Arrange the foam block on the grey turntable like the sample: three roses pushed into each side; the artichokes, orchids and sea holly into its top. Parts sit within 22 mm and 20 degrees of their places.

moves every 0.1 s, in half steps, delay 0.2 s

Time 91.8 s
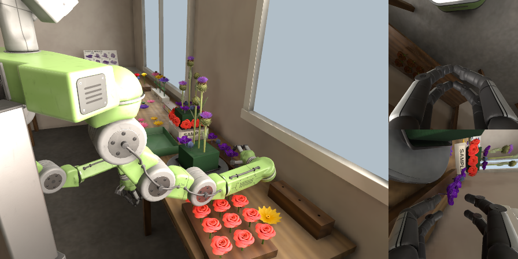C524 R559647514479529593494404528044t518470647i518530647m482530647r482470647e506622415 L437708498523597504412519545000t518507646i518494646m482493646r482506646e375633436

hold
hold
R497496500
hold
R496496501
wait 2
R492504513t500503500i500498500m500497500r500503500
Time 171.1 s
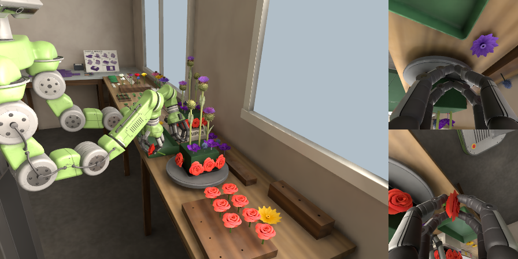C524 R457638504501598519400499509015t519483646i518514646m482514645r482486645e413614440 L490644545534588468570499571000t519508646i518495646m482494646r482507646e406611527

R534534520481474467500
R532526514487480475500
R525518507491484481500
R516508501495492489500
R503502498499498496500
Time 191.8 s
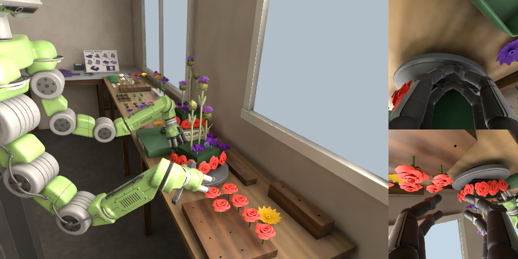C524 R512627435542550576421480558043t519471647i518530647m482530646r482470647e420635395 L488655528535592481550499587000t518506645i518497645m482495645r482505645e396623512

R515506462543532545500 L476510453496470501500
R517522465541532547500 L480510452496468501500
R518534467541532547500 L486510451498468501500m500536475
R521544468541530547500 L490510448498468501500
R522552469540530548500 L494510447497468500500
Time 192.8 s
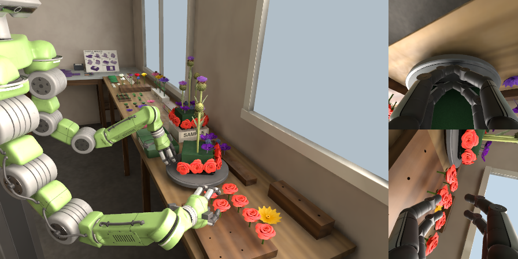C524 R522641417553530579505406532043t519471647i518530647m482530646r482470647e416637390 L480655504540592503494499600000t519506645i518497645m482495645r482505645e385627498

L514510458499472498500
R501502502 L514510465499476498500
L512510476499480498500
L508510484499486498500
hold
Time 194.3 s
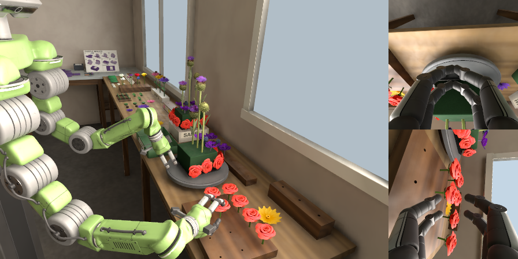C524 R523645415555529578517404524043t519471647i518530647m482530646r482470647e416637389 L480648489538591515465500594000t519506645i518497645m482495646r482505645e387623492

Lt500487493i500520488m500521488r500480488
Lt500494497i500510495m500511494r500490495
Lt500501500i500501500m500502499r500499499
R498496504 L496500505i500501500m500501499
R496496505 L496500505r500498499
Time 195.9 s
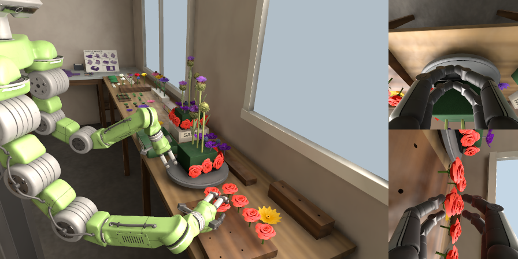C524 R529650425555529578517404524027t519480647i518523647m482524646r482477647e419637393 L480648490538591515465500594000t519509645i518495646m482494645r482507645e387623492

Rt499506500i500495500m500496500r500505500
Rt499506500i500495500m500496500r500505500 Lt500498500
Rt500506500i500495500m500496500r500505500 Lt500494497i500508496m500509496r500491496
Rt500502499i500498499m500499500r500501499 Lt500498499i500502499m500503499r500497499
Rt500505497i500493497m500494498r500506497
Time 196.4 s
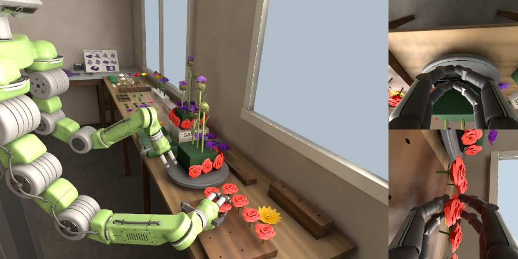C524 R530650428555529578517404524013t518488648i518518647m482520647r482483647e420637393 L480648490538591515465500594000t519509645i518496645m482494645r482506645e387623492

Rt500508496i500487495m500489496r500510496
Rt500510495i500485494m500487495r500513495 L494500499498502501500m500502499r500498499
Rt500509496 L482510486499504508500t500505501i500495501m500495501r500505501
R498494501i500487495 L466520470499508516500t500515502i500482502m500483502r500517502
R497476500 L449532453499514523500t500522501i500474501m500475501r500525501
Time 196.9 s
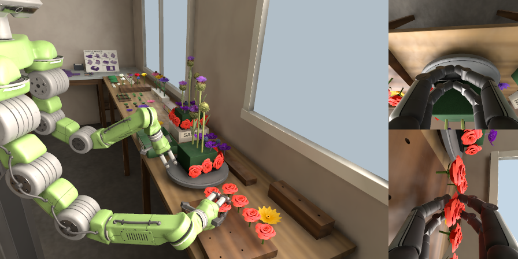C524 R531650428555529578517404524011t519489646i518516646m482518646r482485646e420637393 L479648489537592514466500594000t519509645i518495645m482493645r482507645e386623492

R497456500t500507497i500489496m500491497r500509497 L437544440501516529500t500518500
R491442501496494495500t500505498i500491497m500493498r500507498 L431558429502516530500
R485436506495488489500 L431572422502514526500t500503500m500495500r500505500e486512481
R468436511486476478500 L444588420504504512500m500499500r500501500
R451438518479462468500 L462604424508494494500t500499500
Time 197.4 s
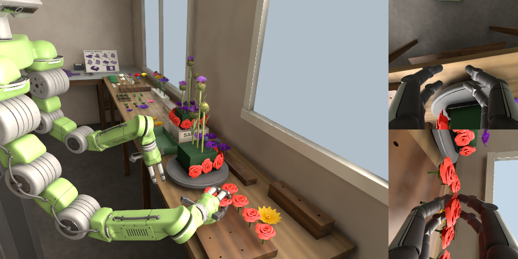C524 R530641428554529579514404526010t519489646i518515646m482517646r482485646e421635393 L464660474517598512479492598045t519531646i518470647m482469647r482531646e382623488

R442442525472454461500 L486618446514484468500m500501500r500499500
R435448533468450456500t500507497i500490496m500491497r500509496 L504626475520480446500i500501500
R431456541467448455500t500508497i500489496m500490497r500511496 L506620508523490439500
R430468546465446456500i500488496 L498606531523500444500t500499500m500501500r500499500
R429480552464448457500 L491586541522508455500
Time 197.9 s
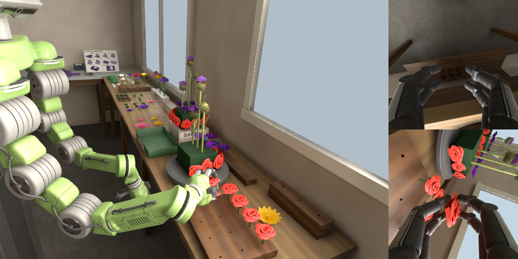C524 R515626434534534588471415544009t519489646i518515646m482517646r482486646e424633393 L459690460536589527467485593046t519531646i518469647m482469647r482531646e371637487

R428490557462450458500m500490496e510498525 L490560537515510467500e471514518
R424504562459450458500 L492532523509506481500
R423516568459450458500
R426524571459450458500 L500498503
R428530574458450459500
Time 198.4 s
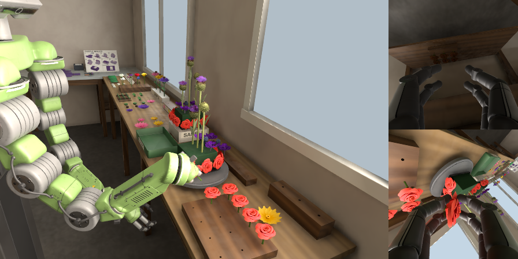C524 R496624448512556582423454543008t519490646i518514646m482516645r482486645e424633401 L458707468561570537466481592044t519530646i518470647m482470647r482530646e363641492

R435534577457452462500
R442534577456454463500
R450534578453454462500
R459534577454456464500e477484561 Le497508502
R468536575453458465500i500490496m500492497r500508497e479480562
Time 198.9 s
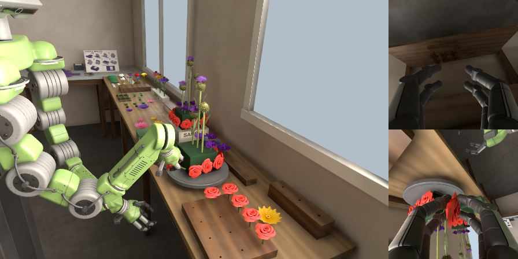C524 R479634468506582557401499512008t519490646i518514646m482516645r482487645e419633416 L459707468562570537466481592044t519530646i518470647m482470647r482530646e363641492

R474536570452458468500i500489496m500491497r500509497e483484565
R484530563457462472500e487488561
R492526553464470477500e489488553
R495520541471478481500e489492540
R497514527479484485500e491494529
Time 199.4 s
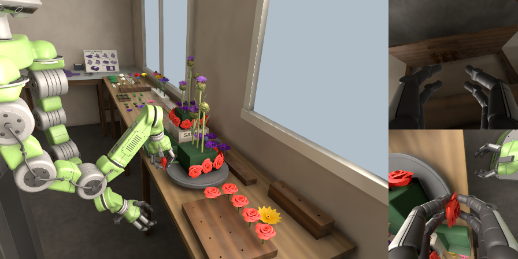C524 R473644486517596522408524469008t519490646i518514646m482516645r482487645e415628432 L458707468562570536466482592044t519530646i518470647m482470647r482530646e362641492

R499506513490492493500t499506497i501491496m501493497r501507497
Rt499505498i501493497m501495498r501505498
R499500498502500499500
Rt500505498
hold
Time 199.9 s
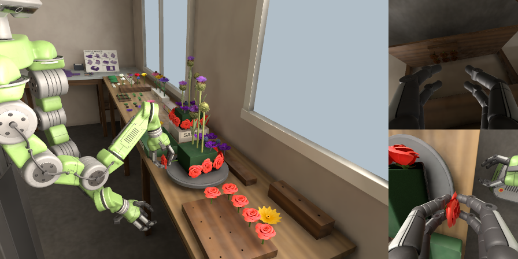C524 R473647491523597512414526457008t518490646i518514646m482516645r482486645e413627436 L458707469562570536466482592044t519530646i518470647m482470647r482530646e362641492

hold
hold
hold
R499500496 L500500497
hold
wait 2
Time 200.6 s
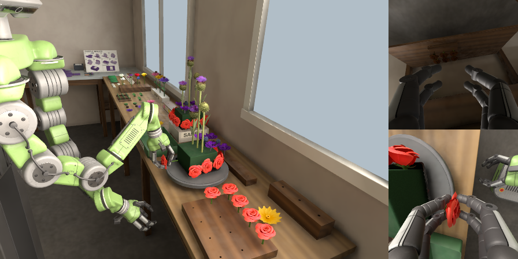C524 R473647490524596512414526457008t518490646i518514646m482516645r482486645e413628435 L459707468562570536466482592044t519530646i518470647m482470647r482530646e363641492

R506498501498500501500
R514498502498498504500
R522500506
R525500511
R527498513
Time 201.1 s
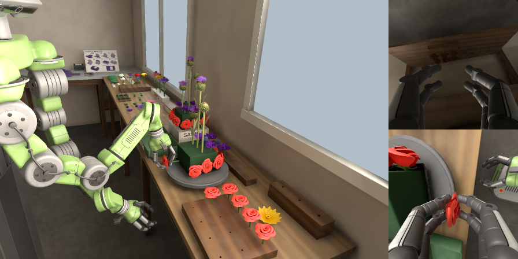C524 R475647491522597511414524456008t518490646i518514646m482516645r482486645e416626437 L459707468562570536466482592044t519530646i518470647m482470647r482530646e363641492

R524498512
R517496510
R512496506t500505498i500489496m500491497r500505498
R507498503t500506498i500488496m500489497r500507498
Rt500507497i500487495m500488496r500508497
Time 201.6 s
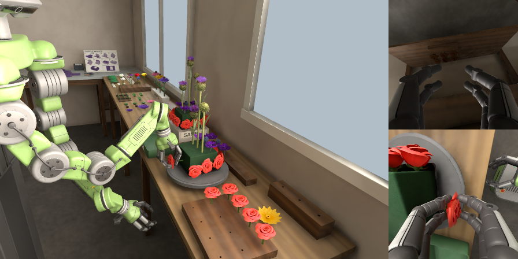C524 R481648494521597511414524456009t518491646i518516646m482518645r482487645e420623440 L459707468562570536466482592044t519530646i518470647m482470647r482530646e363641492

hold
hold
R498496501500500497500t500505498i500490497m500492498r500506498
R497496500504500495500t500502499i500497499m500497499r500502499
R496496498510500490500t500499500i500501500m500501500r500499500
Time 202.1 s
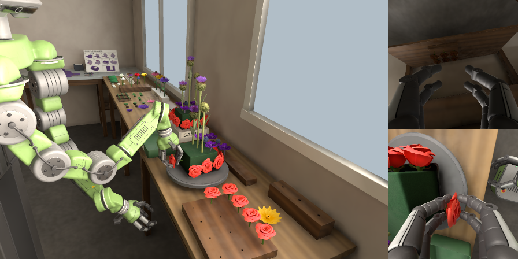C524 R482648494522597511414525456008t519491646i518515646m482517645r482487645e420624440 L459707468562570536466482592044t519530646i518470647m482470647r482530646e363641492

R496496498519502481500t500499500i500501500m500501500r500499500
R494490495527502473500t500498500i500502500m500502500r500498500
R493482493533502464500t500497500i500502500m500502500r500497500
R491478491538504460500t500492500i500505500m500505500r500494500
R491476491538506460500t500486500i500512500m500512500r500488501
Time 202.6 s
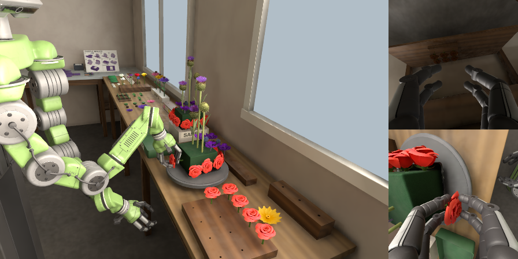C524 R482645494544584531422553466016t519487646i518520647m482522646r482484646e411634431 L459707468562570536466482592044t519530646i518470647m482470647r482530646e363641492

R494482492526504474500t500484500i500516499m500517500r500486501
Ri500511500m500512500r500490501
Ri500503500m500504500
Ri500497500m500497500
Rm500495500
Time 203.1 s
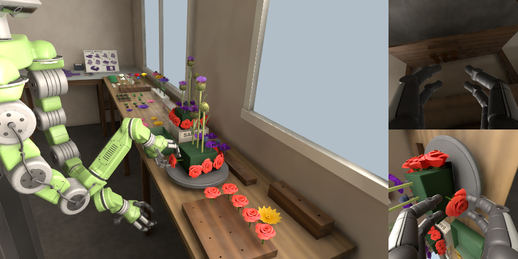C524 R481642493557571542431569477047t519470646i518533646m482536646r482471647e401641422 L459707468562570536466482592044t519530646i518470647m482470647r482530646e363641492

Ri500498500m500495500
hold
hold
R497498500
hold
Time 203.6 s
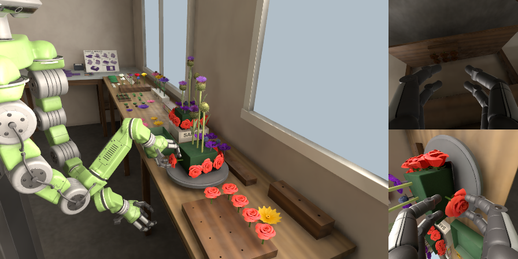C524 R481641493556571542431568477044t519470646i518530646m482531646r482471647e401641422 L459707468562570536466482592044t519530646i518470647m482470647r482530646e363641492

hold
R503500500511504487500
R507498503521506478500
R510498503519504481500
R516496505511502487500m500497500
R521498509505502494500i500498500
R523498511m500494500 L501500502
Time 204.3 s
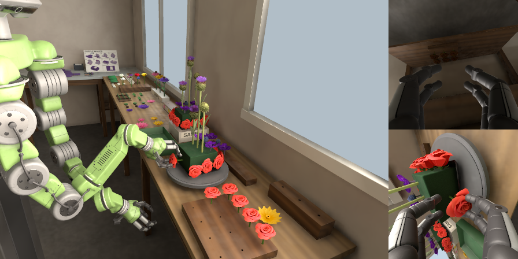C524 R483641494566559547439578487046t519470646i518532647m482534647r482471647e397644417 L458707468562570536466482592044t519530646i518470647m482470647r482530646e363641492

R519500509i500496500m500493500
R513500508m500492500
R508498504i500495500m500491499
Rm500491499
Rm500491499
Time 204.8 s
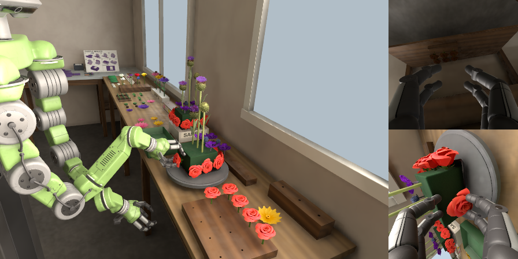C524 R487641496566558548439579488046t519470646i518532647m482533647r482471647e399643419 L459707468562570536466482592044t519530646i518470647m482470647r482530646e363641492

Ri500496499m500491499
hold
hold
Rm500491499
Rm500491498
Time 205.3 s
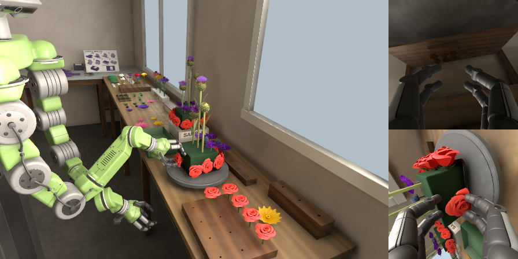C524 R487641496566558548440579488043t519470646i518529647m482531647r482471647e399643419 L459707468562570536466482592044t519530646i518470647m482470647r482530646e363641492

hold
hold
Ri500498500
hold
R493494493
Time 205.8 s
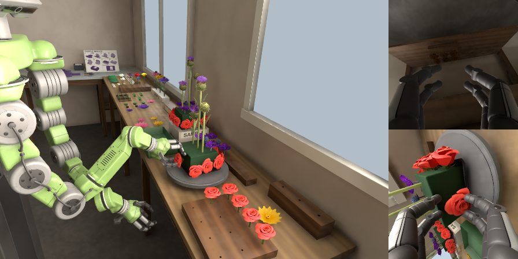C524 R487641496566558548440579488043t519470646i518529646m482530647r482471647e399643419 L459707468562570536466482592044t519530646i518470647m482470647r482530646e363641492

R478486479503502500500i500498500m500493498
R485482462510506510500i500501500
R516482444520514525500m500503501
R550482429531524539500i500502500m500506501
R568482421538530546500m500507501
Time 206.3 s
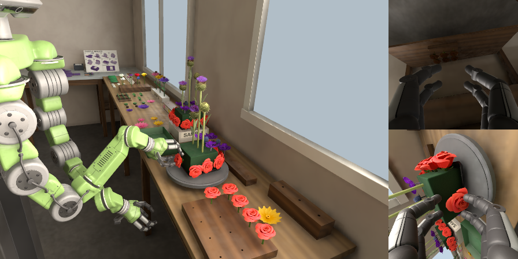C524 R485639490565559549435576494042t519470646i518528646m482523645r482471647e398643416 L459707468562570536466482592044t519530646i518470647m482470647r482530646e363641492

R575482416544534547500m500504501
R572482416545536544500
R568480416546538543500
R562484418548542539500
R560486422547546535500
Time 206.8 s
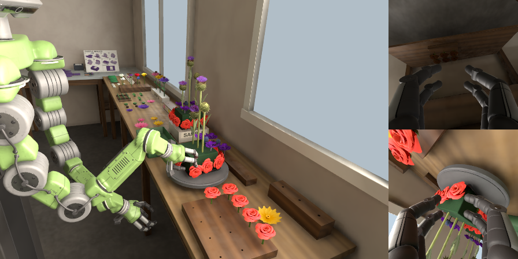C524 R504634469554563555416537540043t519470646i518530647m482530647r482471647e412639411 L459707468562570536466482592044t519530646i518470647m482470647r482530646e363641492

R555488426547548530500
R548490430546552526500
R542492435545556522500
R538496440546556519500
R537500441545556517500
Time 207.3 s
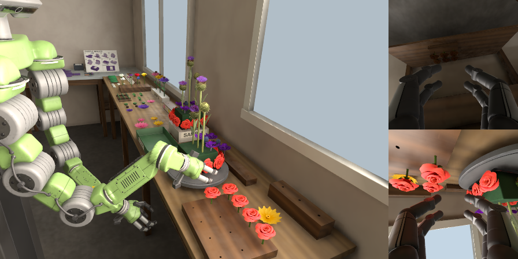C524 R520631446563554556445482581043t519470646i518530646m482530647r482471647e415638405 L459707468562570536466482592044t519530646i518470647m482470647r482530646e363641492

R534506441547554518500
R534510441550552518500
R534516441554548520500
R535522440559544519500
R534530441560538518500
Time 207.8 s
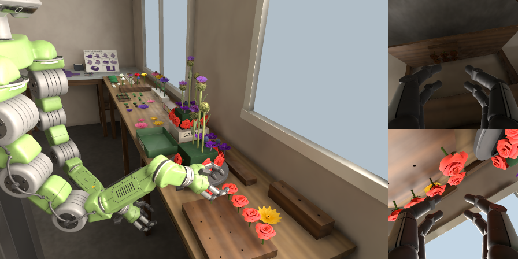C524 R530632431578545544488442580043t519470646i518530646m482530647r482471647e412639402 L459707468562570536466482592044t519530646i518470647m482470647r482530646e363641492

R533534439562534517500
R529534444559530514500
R525532452553524511500
R519528461543518508500
R514522472534512505500
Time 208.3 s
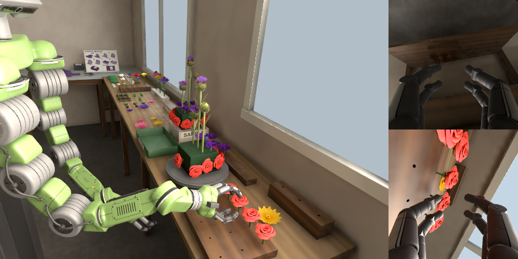C524 R539641415585535540521409535043t519470646i518530647m482530647r482471647e412640397 L459707468562570536466482592044t519530646i518470647m482470647r482530646e363641492

R508514484522508504500
hold
R497498500
hold
hold
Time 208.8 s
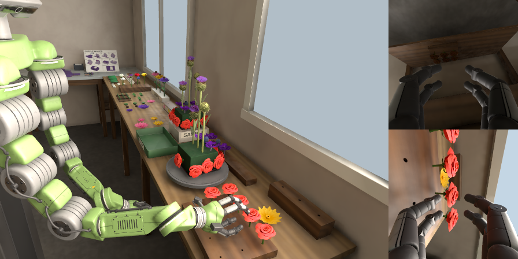C524 R543645410587529540527404512043t519470646i518530646m482530647r482471647e413640396 L459707468562570537466482592044t519530646i518470647m482470647r482530646e363641492

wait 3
R498496504
hold
R500498503
hold
hold
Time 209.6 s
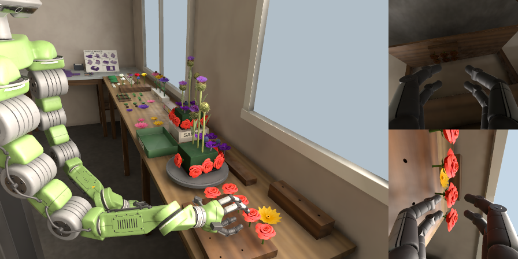C524 R543645410587529540527404512043t519470646i518530646m482530647r482471647e413640396 L459707468562570537466482592044t519530646i518470647m482470647r482530646e363641492

R510504510t500502500i500497500m500497500r500503500
R521510519t500504500i500495500m500495500r500505500
R532514524t500504500m500495500r500505500
R536516526t500504500i500495500m500495500r500505500
R535512521t500504500i500495500m500495500r500505500
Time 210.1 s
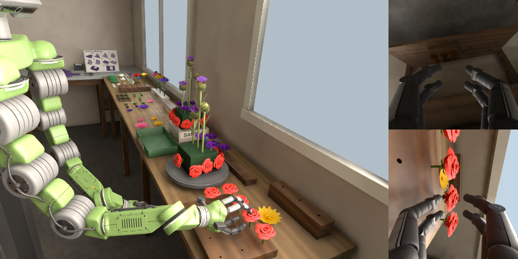C524 R547648413587529540527404512036t519473646i518526646m482526647r482474647e417639397 L459707468562570537466482592044t519530646i518470647m482470647r482530646e363641492

R527510517t500504500i500495500m500495500r500505500
R518504511t500504500i500495500m500495500r500505500
R509500506t500504500i500495500m500495500r500505500
Rt500504500i500495500m500495500r500505500
Rt500504500i500495500m500495500r500505500
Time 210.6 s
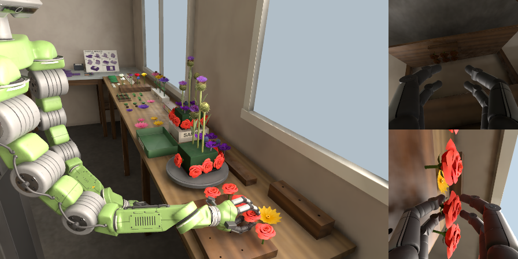C524 R555650417587529540527404512024t519479646i518519646m482519647r482481647e423636398 L459707468562570537466482592044t519530646i518470647m482470647r482530646e363641492

Rt500504500i500495500m500495500r500505500
Rt500499500i500495500m500499500r500506500
Rt500501499i500497499m500496498r500504498
Rt500505498i500493497m500491496r500508496
R498494501t500510497i500489495m500486494r500512494
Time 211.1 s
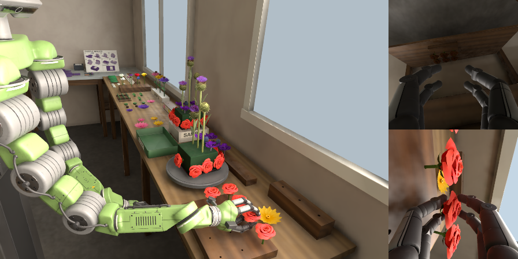C524 R555650417587529540527404512017t519481646i518515647m482516647r482485648e423636398 L459707468562570537466482592044t519530646i518470647m482470647r482530646e363641492

R498478501t500510497i500488495m500486495r500513495
R497456502
R491440504497496500500
R486430508492488499500
R470422517480474500500
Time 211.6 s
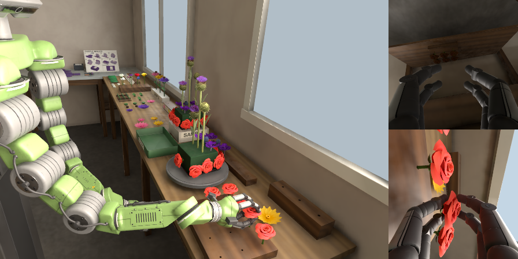C524 R554643417586529541526404513013t519484646i518513646m482514646r482487646e424635398 L459707468562570537466482592044t519530646i518470647m482470647r482530646e363641492

R452412530469460498500e526484491 Le502498499
R439402539460450497500
R432398547455444496500
R427396556454442494500
R421402562453442492500
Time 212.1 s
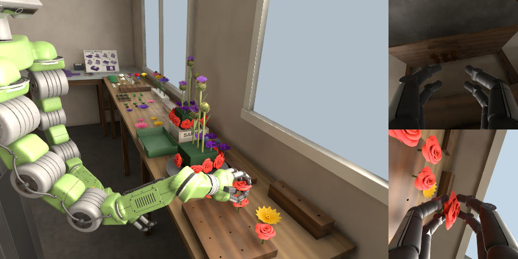C524 R541619426569542559513413548012t519485646i518513646m482513646r482487646e430629396 L459707468562570537466481592044t519530646i518470647m482470647r482530646e363641492

R418408567453442492500
R413416571451444491500
R410428577452446488500
R406438585453448487500e521440559
R403454590455452486500e497446567 Le500506500
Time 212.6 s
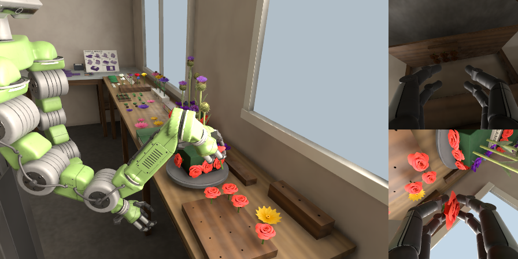C524 R516596446541567562469446579011t519485646i518513646m482513646r482487646e440614403 L459707468562570537466481592044t519530646i518470647m482470647r482530646e363641492

R402466596458454483500e464444570 Le498510501
R401486599461456484500
R401504599461456481500
R406528598461454481500
R413546595460452482500e432490552 Le500502500
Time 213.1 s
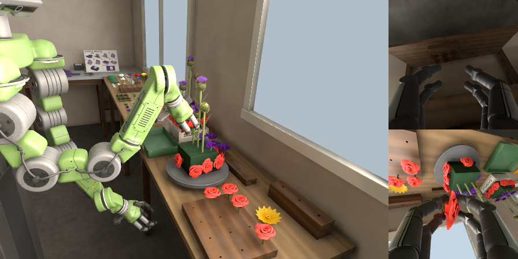C524 R493592468531581549435481574011t519485646i518512646m482513646r482488646e431602421 L459707468562570536466482592044t519530646i518470647m482470647r482530646e362642492

R426568588459450485500e442506549
R436584581459448485500e454520546
R445596574461448487500e461526541
R452606570462448488500e464528536
R461612563463450490500e471528531
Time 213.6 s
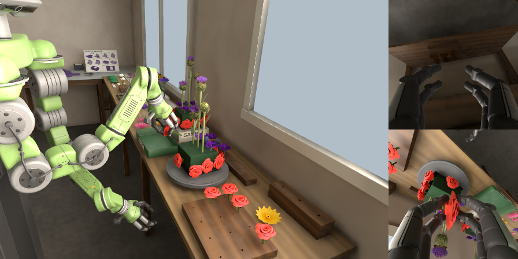C524 R474612491526592529408515536011t519485645i518512646m482513646r482488646e416605434 L459707468562570536466482592044t519530646i518470647m482470647r482530646e362643492

R468612555466454490500 Le502496499
R474600546471460491500
R481588536476466495500
R486572525480472497500
R490556517485478496500i500489495m500490496
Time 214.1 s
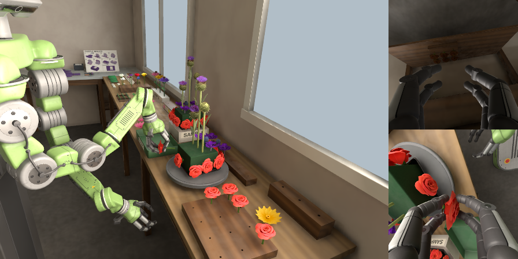C524 R466640505525596510404526491011t519485645i518512646m482513646r482488646e410613442 L459707468562570536466482592044t519530646i518470647m482470647r482530646e362642492

R494530509
hold
hold
hold
hold
